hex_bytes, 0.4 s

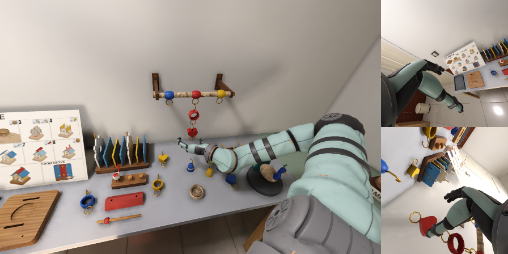R 31 426 492, -19 21 96, -98 -3 -19, 81, tips 13 -8 104, 18 86 105, 3 86 105. L -375 -35 34, 0 100 0, 66 0 -75, 81, tips 13 10 103, 18 -89 104, 3 -89 105. Base. Head -41 31. Camera 600, 4 58 81, 100 -7 0

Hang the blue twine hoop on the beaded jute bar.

8AAC305B98BC79F83F0008008008008008008008008008007FE7FE801800800800000800800800800800800800800800800800800800800
